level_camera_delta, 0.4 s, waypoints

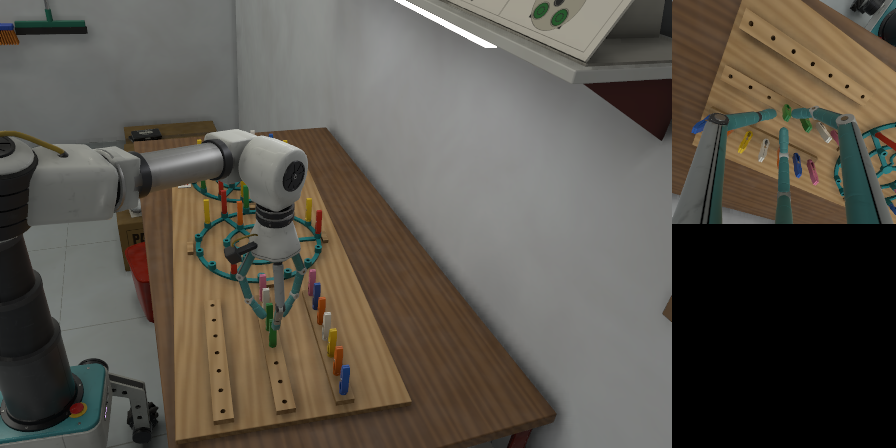R -63 668 728, 0 100 0, -24 0 97, 27, tips 0 -20 200, 17 10 199, -17 10 200. Base. Camera 769, 4 54 84, 100 -7 0

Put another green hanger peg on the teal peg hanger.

R499525500499500500501t500500500i500500500m499499500 B500500500
